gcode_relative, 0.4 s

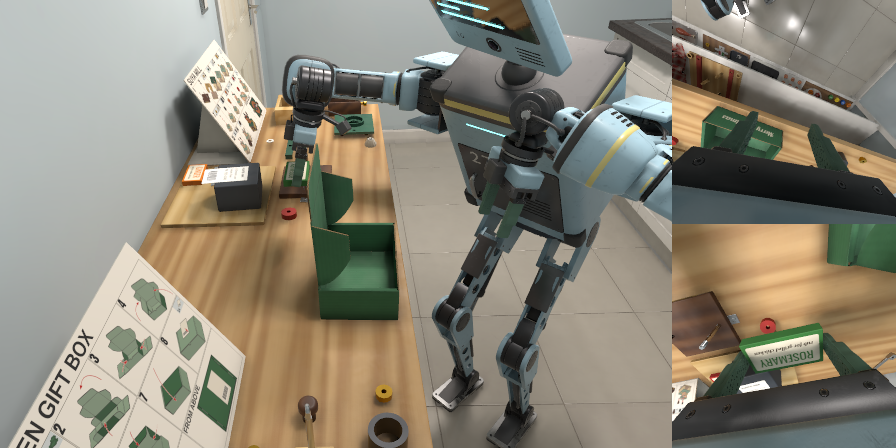R 485 -321 151, 18 -15 -97, 69 72 2, 98. L 406 146 186, 19 -12 -97, 55 83 1, 70. Base. Camera 1161 546 729, -56 -62 -56, -72 69 -4

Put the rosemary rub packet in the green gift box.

T1 G91 G1 X-54.1 Y78.9 Z-5.1 A0.3 B0.2 C-0.8 S95.6
